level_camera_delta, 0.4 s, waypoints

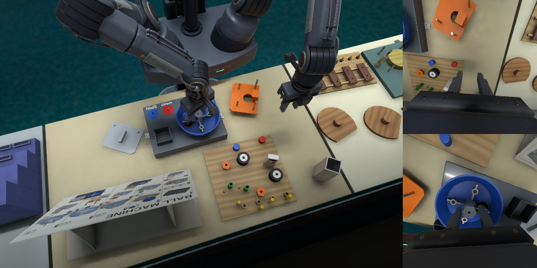R -16 814 449, 0 100 0, -76 0 -65, 40. L 286 730 431, 0 100 0, 96 0 29, 35. Base. Camera 913, 0 91 41, 100 0 0

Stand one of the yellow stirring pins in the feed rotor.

R501501500500466500460 L500500500500500500500 B500500500
